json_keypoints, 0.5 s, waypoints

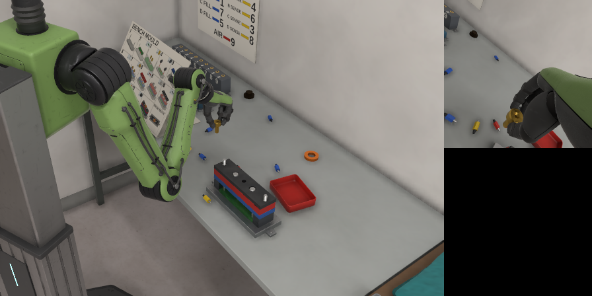R 461 -235 214, 3 -2 -100, 95 -32 4, 18, tips 15 31 124, 24 65 125, 6 63 124, -10 43 55. Base. Camera -652 -884 1085, 70 39 -60, 51 -86 2
{"arm": {"points": [457.1, -232.5, 333.8, 442.9, -229.2, 213.2, 479.0, -241.4, 214.6], "thumb": [15.2, 31.2, 124.1], "index": [24.1, 65.1, 125.3], "middle": [5.5, 63.5, 124.5], "ring": [-10.0, 43.3, 55.2]}, "base": [0.0, 0.0, 0.000]}

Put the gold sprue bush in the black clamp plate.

{"arm": {"points": [456.4, -231.9, 334.6, 449.4, -231.2, 214.3, 471.4, -238.6, 215.2], "thumb": [16.9, 46.3, 119.1], "index": [23.0, 56.6, 123.3], "middle": [6.2, 57.6, 122.0], "ring": [-9.9, 43.4, 55.2]}, "base": [9.1, -1.1, -0.248]}
